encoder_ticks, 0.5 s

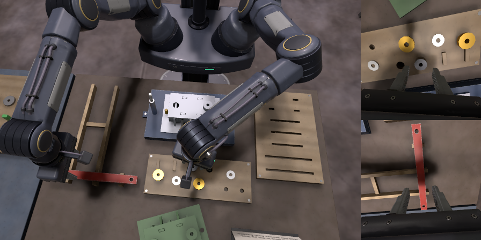R joints 3 52 -1 40 -19 86 -93, 641 -299 147, 1 0 -100, 100 0 1, 46. L joints 0 66 46 63 -60 82 33, 579 22 58, 0 1 -100, -26 -97 0, 47. Torso joints 484. Base. Camera 765 11 801, -40 -5 -91, -10 100 -2
2079,2636,2037,2508,1828,3029,995,46,2051,2800,2574,2766,1364,2985,2418,47,484,0,0,2048

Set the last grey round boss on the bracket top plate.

2079,2636,2037,2507,1829,3030,995,46,2056,2807,2568,2772,1360,2966,2425,47,484,0,0,2048
